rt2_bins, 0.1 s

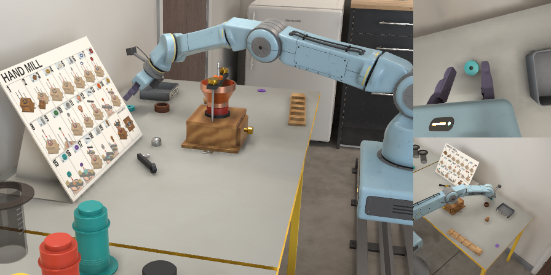R 875 -207 812, 66 0 -76, 1 -100 1, 50. Base. Camera 230 1432 1312, 23 -91 -35, -97 -25 2

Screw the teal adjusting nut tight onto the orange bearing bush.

0 129 129 124 128 128 128 76 128 128 128
